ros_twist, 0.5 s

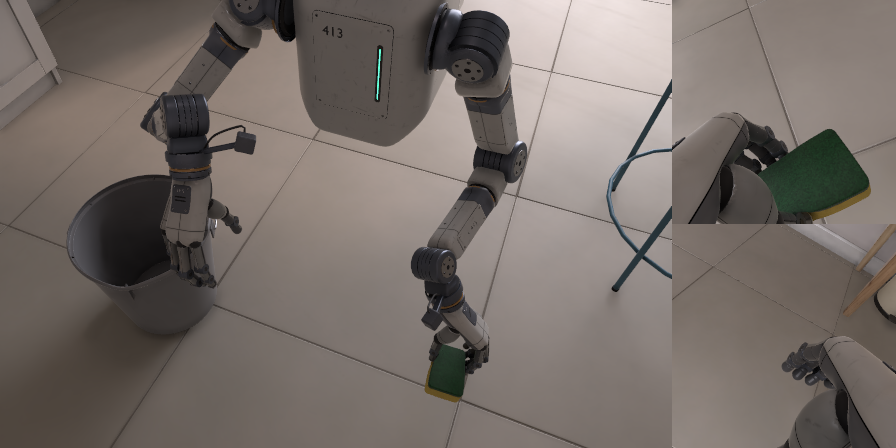R 415 -93 398, -13 23 -96, 99 4 -13, 85, tips 15 -3 124, 21 97 125, 4 97 125, -12 98 122, -28 98 106. L 317 297 125, 28 -12 -95, 8 -99 15, 45, tips 15 -12 125, 21 -73 126, 4 -72 125, -13 -67 122, -28 -67 109. Camera 796 273 1079, -58 -25 -78, -39 92 -1

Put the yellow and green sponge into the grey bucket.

right_twist: {linear: {x: 0.000, y: 0.000, z: 0.000}, angular: {x: 0.00, y: 0.00, z: 0.00}}
right_gripper: {position: 0.085}
right_thumb: {thumb_x: 0.000, thumb_y: 0.000, thumb_z: 0.000}
right_index: {index_x: 0.000, index_y: 0.000, index_z: 0.000}
right_middle: {middle_x: 0.000, middle_y: 0.000, middle_z: 0.000}
right_ring: {ring_x: 0.000, ring_y: 0.000, ring_z: 0.000}
right_little: {little_x: 0.000, little_y: 0.000, little_z: 0.000}
left_twist: {linear: {x: 0.044, y: -0.157, z: 0.113}, angular: {x: -0.25, y: -0.31, z: -0.79}}
left_gripper: {position: 0.031}
left_thumb: {thumb_x: 0.000, thumb_y: 0.000, thumb_z: 0.000}
left_index: {index_x: 0.000, index_y: 0.000, index_z: 0.000}
left_middle: {middle_x: 0.000, middle_y: 0.000, middle_z: 0.000}
left_ring: {ring_x: 0.000, ring_y: 0.000, ring_z: 0.000}
left_little: {little_x: 0.000, little_y: 0.000, little_z: 0.000}
